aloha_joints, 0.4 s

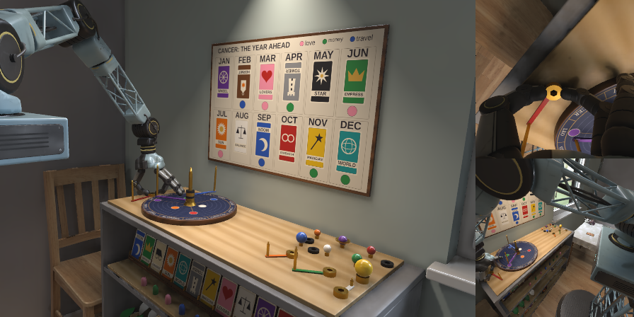R joints -43 68 -26 81 30 37 65, 756 322 898, 6 -9 -99, 55 -83 11, 22, tips 0 -26 157, 30 115 165, 0 20 158, -30 122 159. Torso joints 717. Camera -181 -782 1301, 80 58 -16, 59 -80 5
[-0.756, 1.189, -0.448, 1.420, 0.523, 0.639, 1.134, 0.15, 0.000, -0.026, 0.157, 0.030, 0.115, 0.165, 0.000, 0.020, 0.158, -0.030, 0.122, 0.159, 0.717]

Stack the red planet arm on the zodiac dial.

[-0.761, 1.164, -0.454, 1.437, 0.521, 0.649, 1.139, 0.04, 0.000, -0.007, 0.148, 0.030, 0.104, 0.172, 0.000, -0.007, 0.143, -0.030, 0.112, 0.166, 0.717]
